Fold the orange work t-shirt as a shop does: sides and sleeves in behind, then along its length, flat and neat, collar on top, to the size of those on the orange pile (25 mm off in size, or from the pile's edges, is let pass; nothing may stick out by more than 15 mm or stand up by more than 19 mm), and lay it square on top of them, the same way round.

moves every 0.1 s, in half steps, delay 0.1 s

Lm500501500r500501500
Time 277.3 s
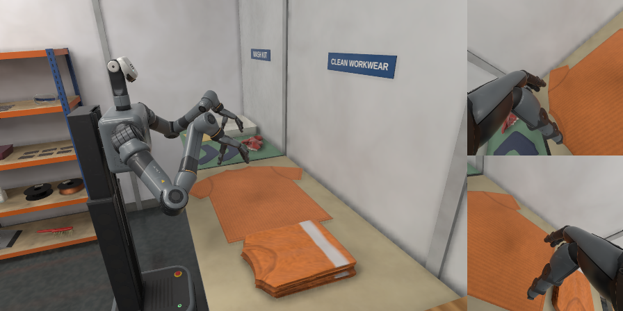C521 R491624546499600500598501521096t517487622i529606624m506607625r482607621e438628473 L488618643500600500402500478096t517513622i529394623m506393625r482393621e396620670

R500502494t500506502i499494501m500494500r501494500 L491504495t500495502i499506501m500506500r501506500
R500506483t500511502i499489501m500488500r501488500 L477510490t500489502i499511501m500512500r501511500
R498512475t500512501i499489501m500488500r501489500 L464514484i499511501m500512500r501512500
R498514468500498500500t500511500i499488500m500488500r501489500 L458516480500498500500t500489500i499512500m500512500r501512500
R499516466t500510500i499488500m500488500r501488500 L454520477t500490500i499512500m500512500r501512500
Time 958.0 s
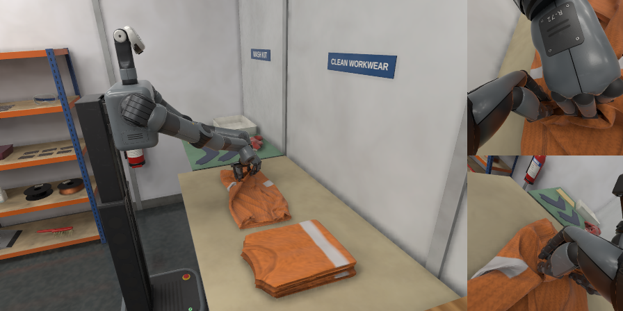C521 R495686621498600507465493593005t517534624i524554625m506558625r486559621e457590543 L515683636487599512428483567000t516466625i524450625m506451625r487452621e421605642

Rt500506500m500494500r500495500
Rt500507499m500494499r500495500
Rt501505498m500498499r501494500
Rt501510497i500494498m500497498
Rt502514496i499492497m500496498
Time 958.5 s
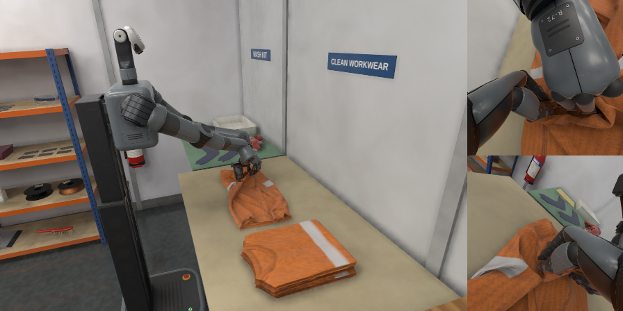C521 R495686621498600507465493593000t516535625i524550625m506552625r487550621e457590543 L515683636487599512428483567000t516466625i524450625m506451625r487452621e421605642

Rt502517495i499491497
hold
hold
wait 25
R500498500e508504493
Re516516474
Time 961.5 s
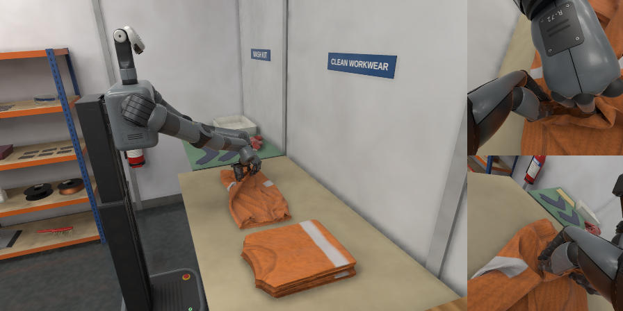C521 R495685622498600507465493593000t516536625i524550625m506552625r487548621e457590543 L515683636487599512428483567000t516466625i524450625m506451625r487452621e421605642

Re517524467 L500498500
Re515524468 Le495510509
Re516522470 Le495512509
Re515522472 Le495516509
Re516522474 Le495518509
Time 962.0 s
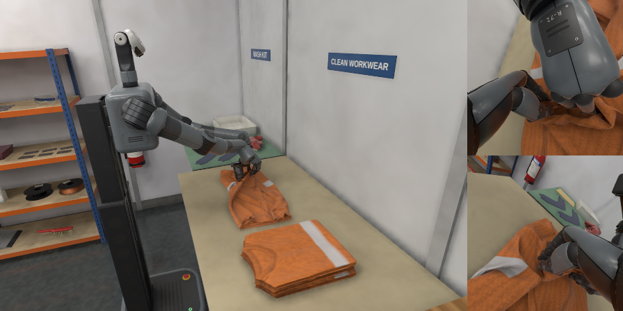C521 R495685622498600507465493593000t516536625i524550625m506552625r487548621e462597534 L515683636487599512428483567000t516466625i524450625m506451625r487452621e420608644

Re514522475 Le493518509
Re514524475 Le495520509
Re513522478 Le495520509
Re511522480 Le495520509
Re512520482 Le495520509
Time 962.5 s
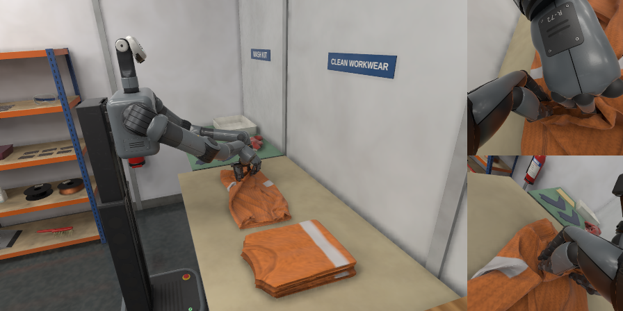C521 R495685622498600507465493593000t516536625i524550625m506552625r487548621e465602529 L515683636488599512428483567000t516466625i524450625m506451625r487452621e419612646

Re510520483 L498500501e494520507
R499500498e509518485 Le496520506
Re510516487 Le498518505
Re508514488 Le498516505
Re507514491 Le498514505
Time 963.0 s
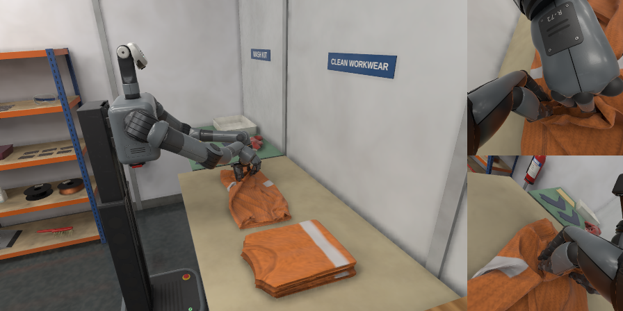C521 R495685622497600507465493593000t516536625i524550625m506552625r487548621e468608524 L515683636488599512428483567000t516466625i524450625m506451625r487452621e418619648

Re506512493 Le498514505
hold
Re503508497 Le499508503
R500500500
L500502500
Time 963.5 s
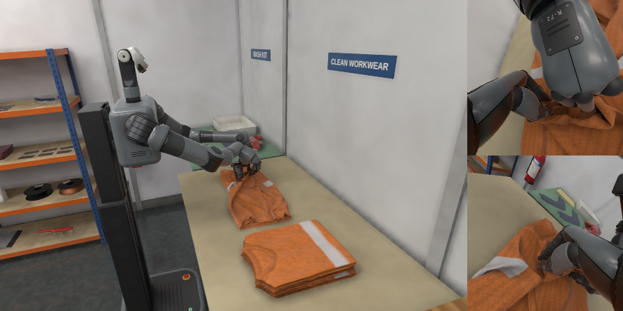C521 R495685622497600507465493593000t516536625i524550625m506552625r487548621e469610523 L514683636487599512428483567000t516466625i524450625m506451625r487452621e417621649

hold
hold
hold
R501494497497500499500 L499500498500498500500
R504488494 L502500499500496500500
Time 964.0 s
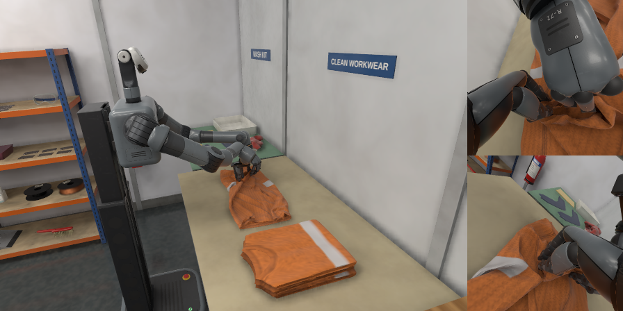C521 R495685622497600507465493593000t516536625i524550625m506552625r487548621e469610523 L515683636487599512428483567000t516466625i524450625m506451625r487452621e417621649

R506484493497498499500 L502500499500494500500
R508484493497498499500 L500500500500494500500
R511482489495498498500 L500500500502494499500
R514482488495498498500 L500500500502492499500
R516486487496498500500 L502500499500492500500
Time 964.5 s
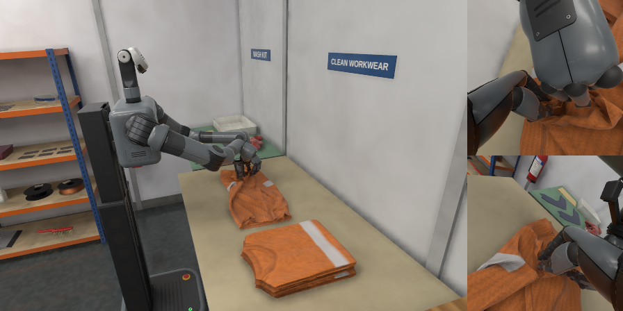C521 R497681619499600503463497593000t516536625i524550625m506552625r487548621e471608521 L515683636487598512424482563000t516466625i524450625m506451625r487452621e417622649

R519488484496498500500 L502498499500492500500
R522492485495498498500 L502498499500492500500
R522494485495498498500 L500500500500492500500
R522500485495498498500 L500500500500492500500
R524504484495498498500m500496498 L500500500500492500500
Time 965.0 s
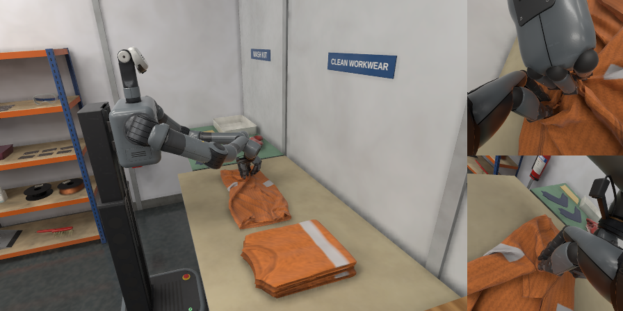C521 R503678615500600499461501592000t516536625i524550625m506552625r487548621e473605521 L515683636486598510420483557000t516466625i524450625m506451625r487452621e416623648

R520506485495498498500 L500500500500492500500
R519508488495498498500 L500500500500492500500
R517512489 L500500500500492500500
R514514492497498499500 L501500502502494499500
R510516494497498497500 L500500500502494499500
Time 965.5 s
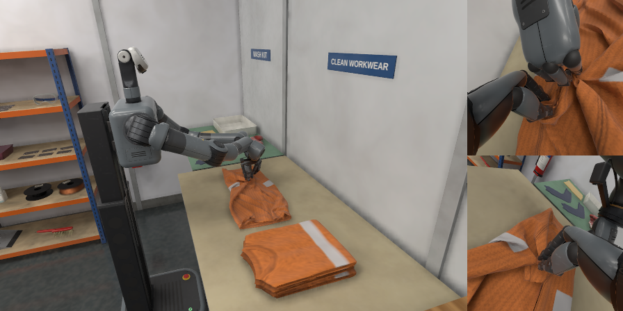C521 R509682611502600495459506591000t516536625i524550625m506552625r487548621e473604524 L515683636485598509415483550000t516466625i524449625m506451625r487452621e415624648

R507512497 L502500499500496500500
R505508496497500499500
hold
hold
hold
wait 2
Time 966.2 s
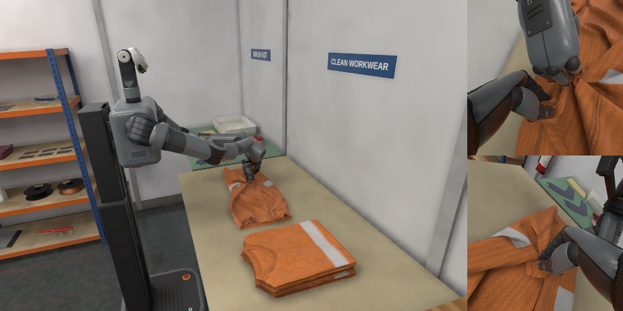C521 R510683610503600493459508591000t516536625i524550625m506552625r487548621e472604526 L515683636485598509414483549000t516466625i524449625m506451625r487452621e415624648

R494490500503502501500 L494490500500498500500
R487482501 L487480501499496498500
R483478500504502500500 L482476499499496498500
R478476500505504502500 L480474499499496498500
R478474500505504502500 L480472499499496498500
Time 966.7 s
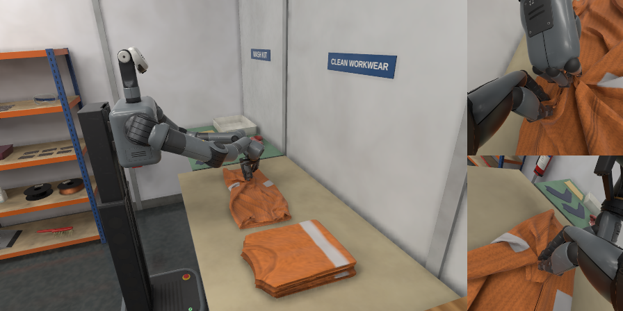C521 R507680611502600496460505592000t516536625i524550625m506552625r487548621e473605521 L513679636486599508413484547000t516466625i524449625m506451625r487452621e412624649

R477476501503504503500 L478474498497496499500
R472478500503504503500e511498468 L474474500497496499500
R470476501505504502500 L472474500499496498500
R468476500505506502500 L470474499499496498500
R465480499503506503500 L465472499497496499500
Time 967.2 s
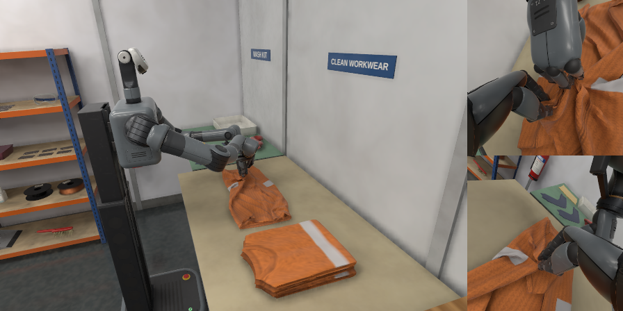C521 R499672611500600500465500594000t516536625i524550625m506552625r487548621e476605510 L505670636488599506411487543000t516466625i524449625m506451625r487452621e402626653

R461480500503506501500 L461474499497496499500
R457480500503506501500 L457474500499496498500
R456484498503506501500 L455478501499498498500
R458486497503506501500 L455480501499498498500
R458492497503506501500 L458488497499498498500
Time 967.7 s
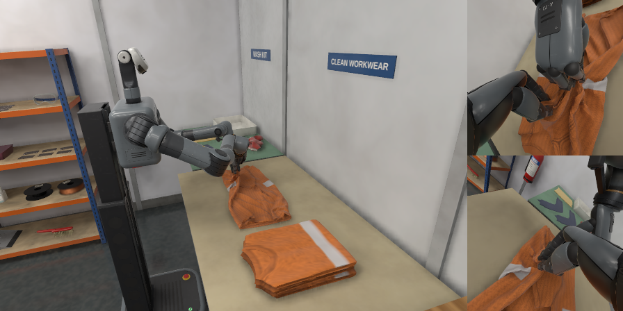C521 R487667612499600503470497595000t516536625i524550625m506552625r487548621e476607503 L494664635490599505409489540000t516466625i524449625m506451625r487452621e390626656

R462500496503506501500 L460496497497496499500
R461508494503504501500 L462504496497496499500
R463512493503504501500 L464510495499498498500
R474512495 L475512497
R488512498 L488510498
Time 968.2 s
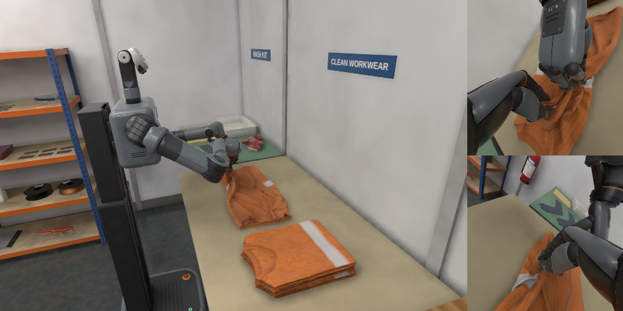C521 R478669610499600505474495596000t516536625i524550625m506552625r487548621e474610499 L484665634492600504408491538000t516466625i524449625m506451625r487452621e380627656

R508508503 L509510501
R524506506497500499500 L526508505499500503500
R536504509496498500500 L537506507501502504500
R540502510496496500500 L544506508501502504500
R538502508495496498500 L543506506501502504500
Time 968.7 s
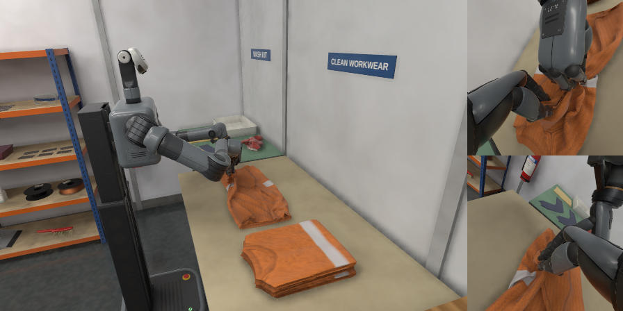C521 R484671612499600502473497596000t516536625i524550625m506552625r487548621e474609503 L491667636490599504409489539000t516466625i524449625m506451625r487452621e387627656

R533504508495496498500 L539508506
R529510508496496500500 L535512506501502502500
R526514507495496498500 L532516504503502503500
R522518506495496498500 L531522503
R521520504 L529526501501502502500
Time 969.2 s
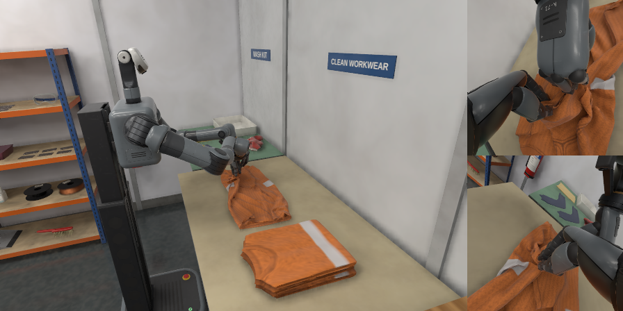C521 R491673613500600498469502595000t516536625i524550625m506552625r487548621e475607509 L500670637487599506409486540000t516466625i524449625m506451625r487452621e396626655

R521524504497496499500 L527528502501502502500
R519526503497496497500 L524530501501502502500
R517524504497496497500 L522530502503502501500
R514524503 L520528503503502501500
R514522503497498499500 L518528501
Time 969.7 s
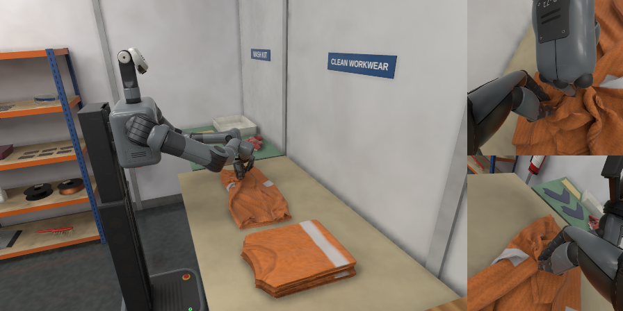C521 R497680614502600495466505594000t516536625i524550625m506552625r487548621e474607516 L507679638485599507411483542000t516466625i524449625m506451625r487452621e404626652

R512520502497498499500 L516522502500502500500
L509514501
R502504499
hold
hold
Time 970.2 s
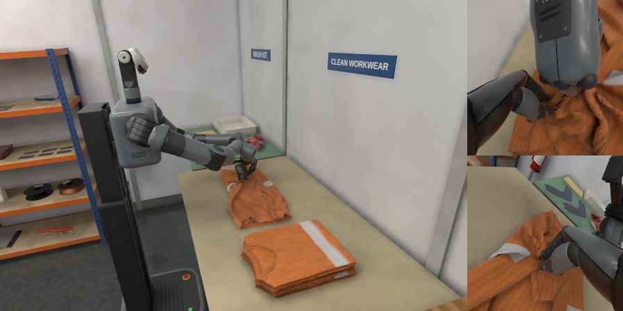C521 R499684615502600494465507594000t516536625i524550625m506552625r487548621e472608520 L509683638484599507411483543000t516466625i524449625m506451625r487452621e408626650

hold
hold
R501502497497498499500t502513496i499494498m500498499r500502500
R505504496t501503498i501507501m500506499r499508500
R504504494496498500500t501491499i501515501m500516500r498518500
R505504491495498498500t501487499i502519500m500513499r499515500
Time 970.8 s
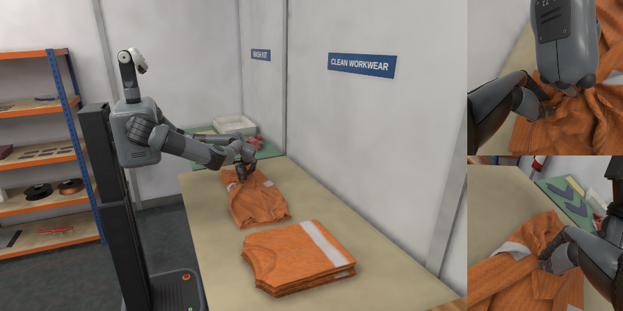C521 R499684614503600492464508593001t516537624i524552626m506555624r487553621e472607521 L509683638485599507411483542000t516466625i524449625m506451625r487452621e408626650

R511502489495498498500t501487500i502516499m500512500r499514500
R516502485t500493500i501509499m500506500
R519500482497498499500t500498500i500503499
R522502478495498498500e507488497
R522500480495500498500e506486500
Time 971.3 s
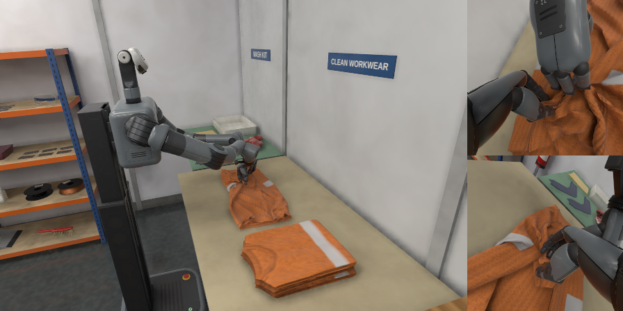C521 R503685610505599488463512592030t517524624i526570624m506570625r485570621e473606521 L509683638485599507411483542000t516466625i524449625m506451625r487452621e408626650

R522498480495500498500
R522500478496498500500
R522500478497498499500
R520500481497498499500
R520500481
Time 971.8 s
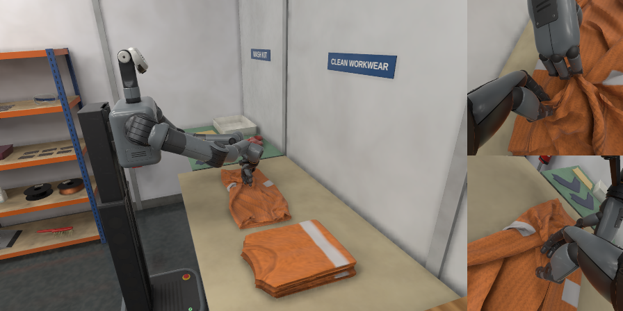C521 R509685604506599485462517591030t517524624i526570624m506570625r485570621e474604520 L509683638485599507411483543000t516466625i524449625m506451625r487452621e408626650

R517494484
R514490486
R511486489
R509486490
R506490493
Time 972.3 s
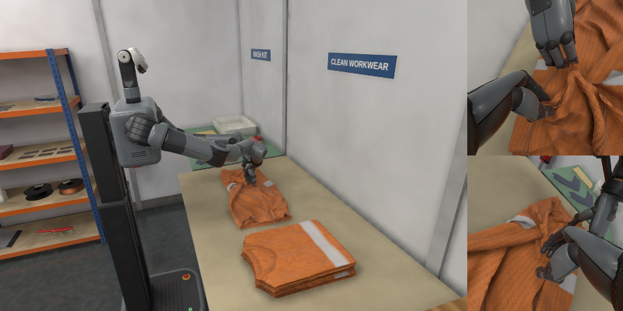C521 R513683600507599484462517591030t517524624i526570624m506570625r485570621e475603518 L509683638485599507411483543000t516466625i524449625m506451625r487452621e408626650

hold
hold
hold
hold
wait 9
R491492504500504500500
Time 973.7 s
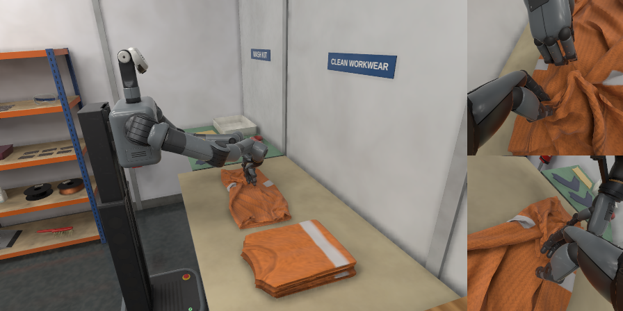C521 R514682600506599484462517591030t517524624i526570624m506570625r485570621e476603517 L509683638485599507411483542000t516466625i524449625m506451625r487452621e408626650

R481484507500506500500 L500500500500502500500
R474480510500508500500 L500500500500504500500
R468480513500508500500 L500498500500504500500
R465482514500510500500 L500498500500504500500
R460484518502510499500 L501500502500504500500
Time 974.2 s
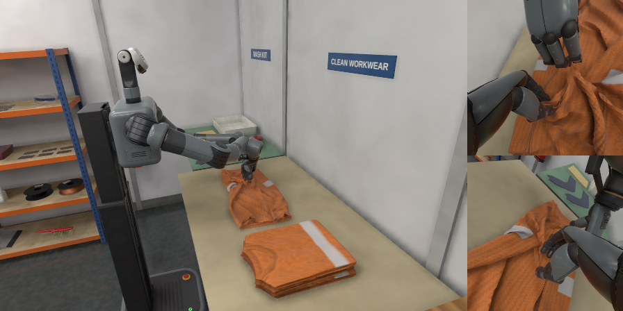C521 R506677603505599484469517593030t517524624i526570624m506570625r485570621e477602512 L510683638485599508412483545000t516466625i524449625m506451625r487452621e408625650

R457486522502512499500 L501502502500504500500
R453490523500512500500e501500493 L500500500500506500500
R450494525501512502500 L500498500500506500500
R451498528503512501500 L501498502500506500500
R451502528502512499500 L501500502502506499500
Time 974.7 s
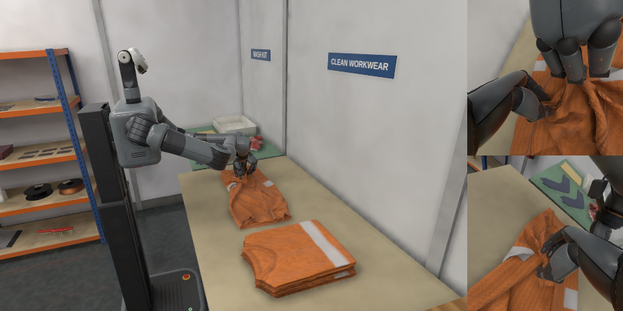C521 R495674609503599484478516596030t517524624i526570624m506570625r485570621e477603511 L510683638485599508415483549000t516466625i524449625m506451625r487452621e409625651

R453506528500512500500 L502500499500506500500
R455512529502512499500 L502500499500504500500
R458518530502512499500 L501500502500504500500
R462520528503512501500 L500500500500506500500
R466522527501512502500 L500498500500506500500
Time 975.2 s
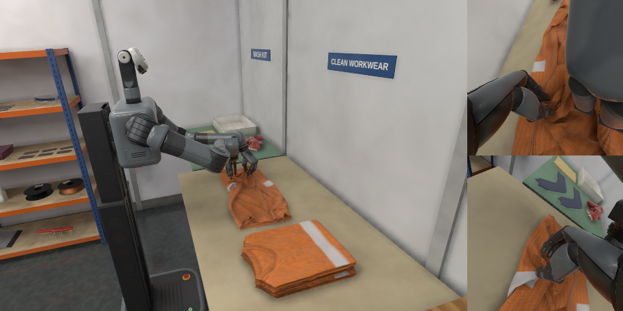C521 R482678618502599485491515598030t517524624i526570624m506570625r485570621e473609515 L510683638486599510417483554000t516466625i524449625m506451625r487452621e410624651

R473526524500510500500 L500500500501504502500
R481526523502508499500 L501500502500504500500
R487526520502508499500 L501500502500504500500
R491524515502508499500
R495514509
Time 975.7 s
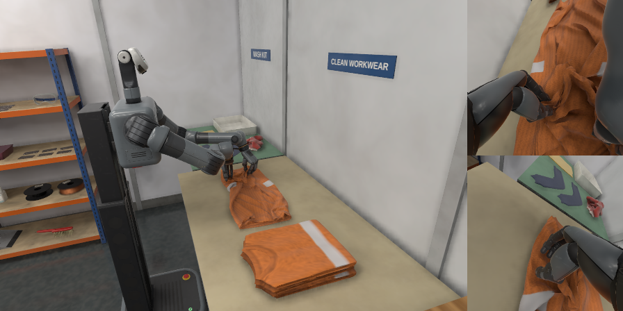C521 R477685623500599485498515599030t517524624i526570624m506570625r485570621e469612520 L510683639486598510419482557000t516466625i524449625m506451625r487452621e411624651

hold
hold
hold
hold
R500504500
R500506500
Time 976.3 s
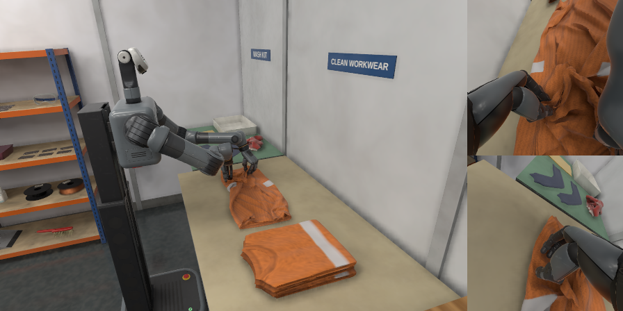C521 R477686624500599486500514599030t517524624i526570624m506570625r485570621e468613521 L510683639486598510419482556000t516466625i524449625m506451625r487452621e411624651

R499506498
R499504498
R500506500
R500506500
R500506500
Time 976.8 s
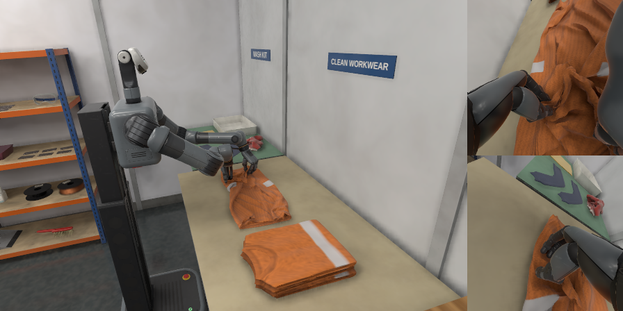C521 R477687624500599486499514599030t517524624i526570624m506570625r485570621e467614521 L510683639486598510419482556000t516466625i524449625m506451625r487452621e411624651

R500506500
R500506500
R500506500
R500504500
R500504500
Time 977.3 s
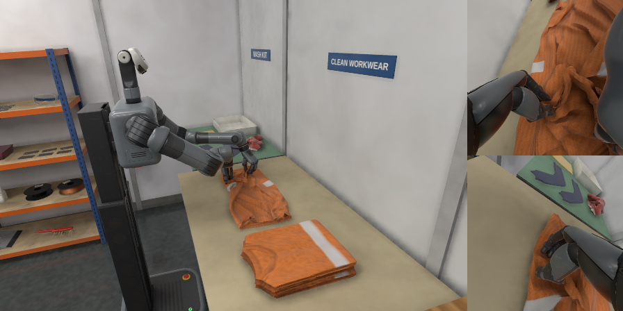C521 R477689624500599486500514599030t517524624i526570624m506570625r485570621e467614522 L510683639486598510419482556000t516466625i524449625m506451625r487452621e411624651

R500506500
R497506499
R499506498
R500500500i500500501
hold
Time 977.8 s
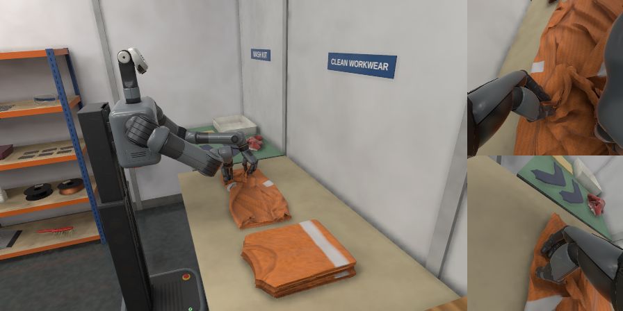C521 R477690624500599486499514599030t517524624i526570624m506570624r485570621e466615522 L510683639486598510419482556000t516466625i524449625m506451625r487452621e411624651

hold
hold
hold
Rm500501501
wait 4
R499502498
Ri500501499
hold
hold
R500502500
Rm500501500
Ri500500501
Lt501486496i499508497
L505500502500498500500t501488497i499507498m500504498
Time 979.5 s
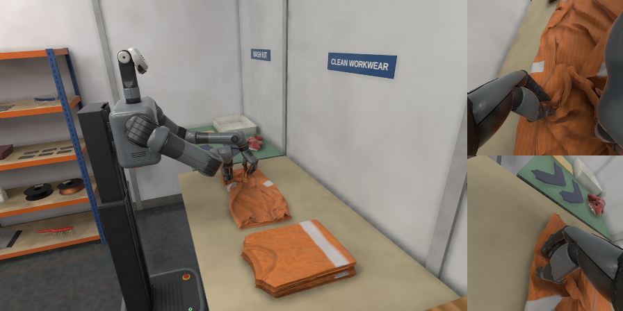C521 R477690624500599486500514599030t517524624i526570625m506570624r485570621e466615522 L510683639486598510419482556000t516466625i524449625m506451625r487452621e411624651

L508500503501496502500t501490497i499506498
L510502503501494502500t501490498
L512502504501494502500t501491498m500503499
L512502504501494502500i500504499
L510500504503494501500
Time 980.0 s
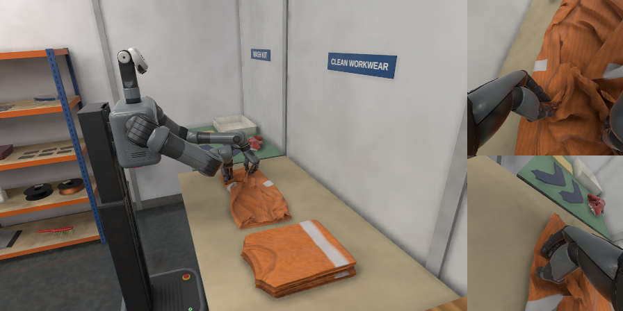C521 R477690624500599486500514599030t517524624i526570625m506570624r485570621e466615522 L513683640484598510417481553001t516467625i524450625m506451626r487452621e413623650

L510500504503494501500t501491498
L510500504501494502500t501492498
L510502504501494502500
L512502504501494502500
L512502502501494502500
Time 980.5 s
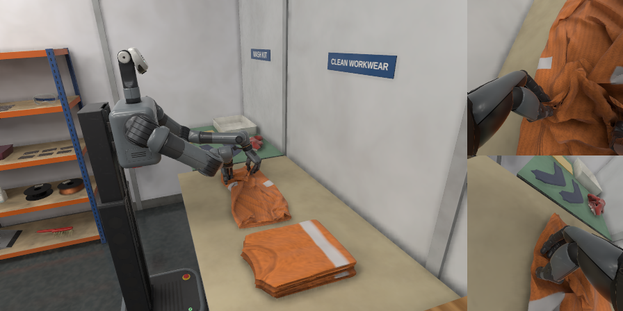C521 R477690624500599486500514599030t517524624i526570625m506570624r485570621e466615522 L516683641481598510414479547001t516468625i524450625m506451626r487452621e417622649

L510502503503494501500
L510500504503492501500
L511500506501494502500
L512500504501494502500
L510502504501494502500
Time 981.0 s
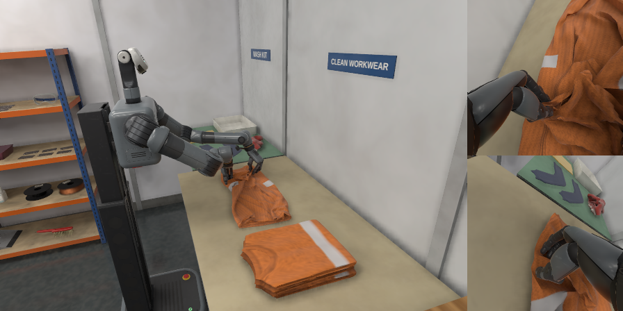C521 R477690624500599486500514599030t517524624i526570625m506570624r485570621e466615522 L518684642479597510412477541001t516468625i524450625m506451626r487452621e420621647

Ri500500499 L510500503501496502500
L508500503502496499500
Rm500501501
Ri500501500 L500500500500500500500
hold
hold
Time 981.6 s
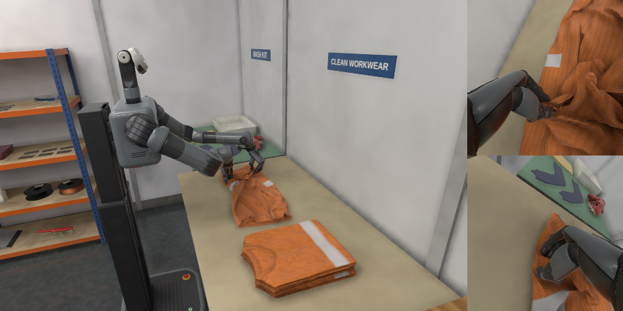C521 R477690624500599486500514599030t517524624i526570624m506570625r485570621e466615522 L520684642478597510411476539001t517468625i524450625m506451626r487452621e422621646

Ri500500501
hold
Rm500501500
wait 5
Ri500501500
hold
L501500502500498500500t500492498i500502499m500502498r500499500
L503502501499496498500t500498499i500495501m500494500r499492501
L503504501499494496500t500506499i501489501m500484501r498479502
L503504501498492494500t500510499i502479501m500481501r498481500
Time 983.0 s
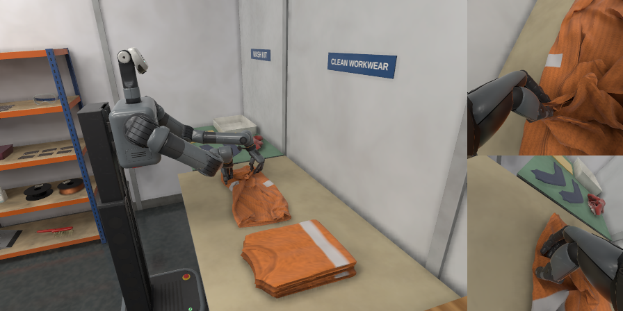C521 R477690624500599486500514599030t517524623i526570625m506570625r485570621e466615522 L520684642479597509410477537003t516468625i524449625m506447626r487447622e421621646

L504504500498492494500t500510499i502481500m500487499
L504504500498492494500i501487499m500491498r499492498
L504506500498492494500
L510504503499492496500
L517502504500492496500r500499500
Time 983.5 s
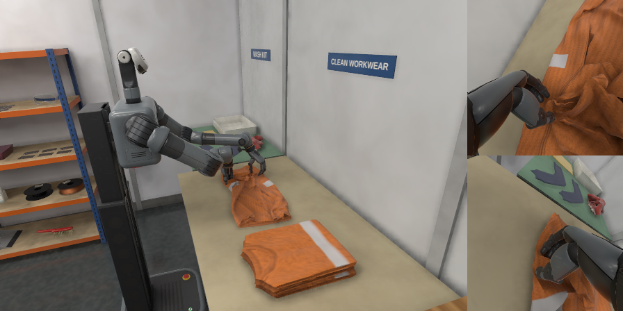C521 R477690624500599486500514599030t517524623i526570625m506570624r485570621e466615522 L521685642483598506407482531033t516478623i526428625m506429624r485428621e420623646

L519502505500492494500
L517504506498492494500
L518502508498492494500
L518502508499492496500
L517502506500492496500
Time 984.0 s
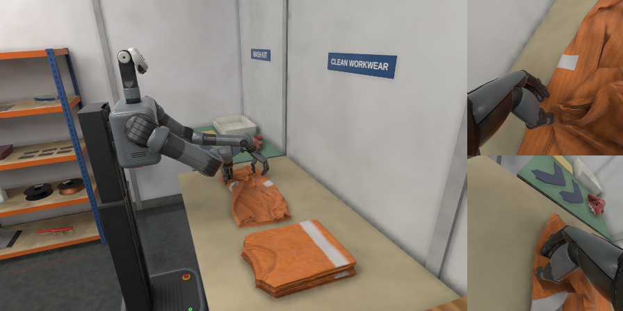C521 R477690624500599486500514599030t517524623i526570625m506570624r485570621e466615522 L527686644487599503404487523034t516479623i526428625m506428624r485427621e423622643

L517500506500494496500
L516494507499496496500
L513486506
Rm500500501 L509478505
L507472506
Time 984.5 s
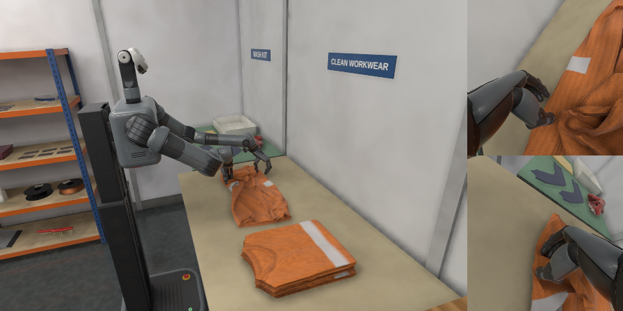C521 R477690624500599486500514599030t517524623i526570625m506570624r485570621e466615522 L531685645490599502402490519034t516479623i526428625m506428624r485427621e425621643

L507470506
L506474504
Rm500501500 L503486503
hold
L500500500
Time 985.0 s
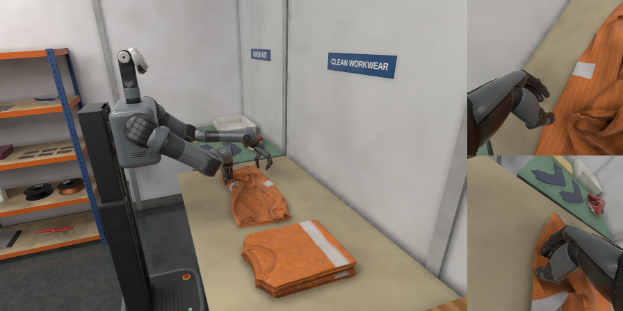C521 R477690624500599486500514599030t517524623i526570625m506570625r485570621e466615522 L532678647490599502402490520034t516479623i526428625m506428624r485427621e426619644

hold
L496498501
L485492510
L473486518
L461484522501498502500
L454484525
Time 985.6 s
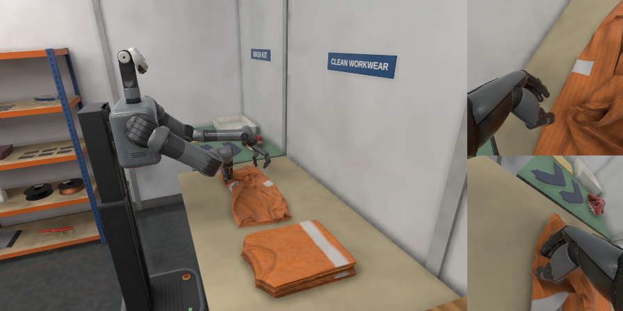C521 R477690624500599486500514599030t517524623i526570625m506570625r485570621e466615522 L527675650489599502402489519034t516479623i526428625m506428624r485427621e420621648

L448486525501498502500
L442488523
L438492523499498503500
L434494522499498503500
L430498519499498503500
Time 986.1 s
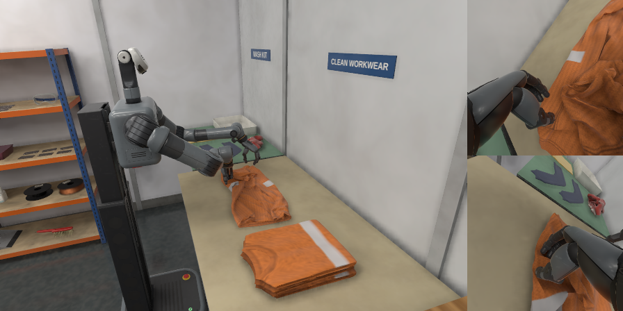C521 R477690624500599486500514599030t517524623i526570625m506570625r485570621e466615522 L511672657488599502402488517034t516479623i526428625m506428624r485427621e404624655

L429500516499498503500
L430502513501496502500
L431506511
L435508509499498503500
L438508508499498503500
